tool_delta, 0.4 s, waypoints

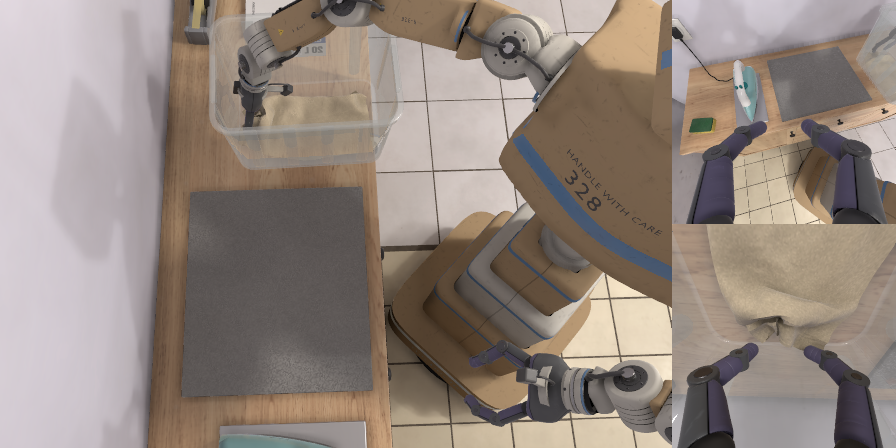R -205 1280 703, -24 97 -1, 3 0 -100, 53, tips 0 -38 146, 0 31 146. L 215 951 71, -70 71 13, 18 0 98, 40, tips 0 28 146, 0 -28 147. Camera 1328, 0 95 32, 100 0 0

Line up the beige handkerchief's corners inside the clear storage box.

R503500512500500500490t500505500i500497500 L500500500500500500501t500500500i500500500
